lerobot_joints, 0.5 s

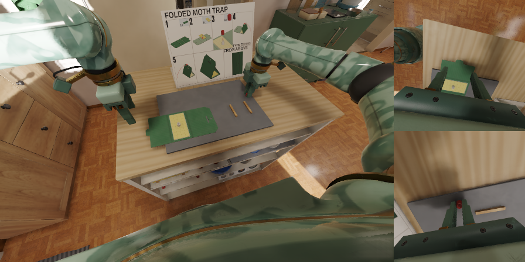R joints 83 57 -77 84 114 -106 -31, 541 -389 28, 1 0 -100, -100 0 -1, 14. L joints 112 28 -97 104 133 -104 17, 467 94 139, 1 1 -100, 100 -2 1, 54. Torso joints 284. Base. Camera 155 -21 445, 52 -16 -84, -29 -96 0
{"right_j1.pos": 82.6, "right_j2.pos": 56.9, "right_j3.pos": -76.8, "right_j4.pos": 83.6, "right_j5.pos": 114.2, "right_j6.pos": -105.8, "right_j7.pos": -30.6, "right_grip.pos": 12, "left_j1.pos": 112.1, "left_j2.pos": 28.1, "left_j3.pos": -97.2, "left_j4.pos": 104.2, "left_j5.pos": 132.6, "left_j6.pos": -104.5, "left_j7.pos": 16.6, "left_grip.pos": 49, "t1.pos": 283.9, "forward.pos": 0.0, "left.pos": 0.0, "turn_left.pos": 0.0}

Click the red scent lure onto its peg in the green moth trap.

{"right_j1.pos": 86.6, "right_j2.pos": 56.2, "right_j3.pos": -77.9, "right_j4.pos": 89.4, "right_j5.pos": 118.3, "right_j6.pos": -110.6, "right_j7.pos": -21.7, "right_grip.pos": 7, "left_j1.pos": 112.1, "left_j2.pos": 28.1, "left_j3.pos": -97.2, "left_j4.pos": 104.2, "left_j5.pos": 132.6, "left_j6.pos": -104.5, "left_j7.pos": 16.6, "left_grip.pos": 49, "t1.pos": 284.0, "forward.pos": 0.0, "left.pos": 0.0, "turn_left.pos": 0.0}
